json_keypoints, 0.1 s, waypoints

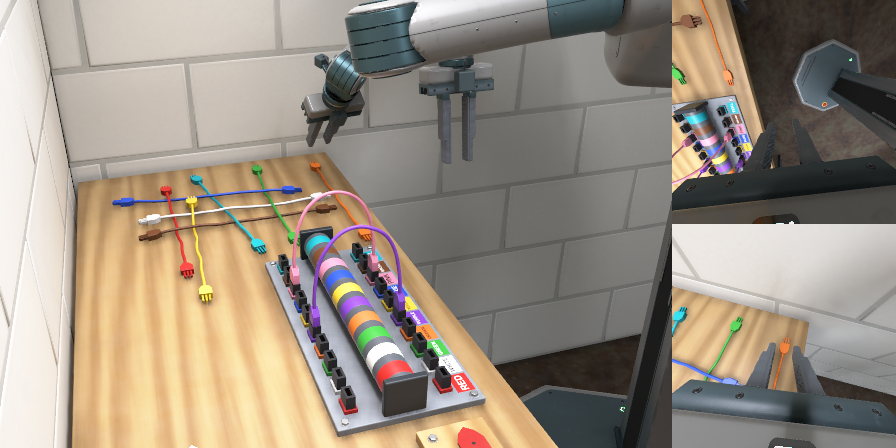R 721 -193 96, 37 -51 -77, -80 -60 1, 32. L 382 89 194, -9 17 -98, -87 -49 -1, 32. Base. Camera 322 1368 710, 20 -86 -46, -98 -22 -1
{"right": {"points": [676.3, -131.3, 188.3, 741.8, -177.3, 95.2, 700.2, -208.5, 95.8]}, "left": {"points": [392.7, 68.0, 311.2, 359.3, 76.1, 193.3, 404.4, 101.8, 193.8]}, "base": [0.0, 0.0, 0.000]}

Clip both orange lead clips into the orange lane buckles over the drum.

{"right": {"points": [687.0, -137.9, 147.6, 759.4, -211.7, 81.3, 714.4, -237.7, 81.7]}, "left": {"points": [434.0, 35.5, 306.8, 393.1, 74.1, 197.7, 442.0, 91.5, 197.8]}, "base": [0.0, 0.1, 0.001]}
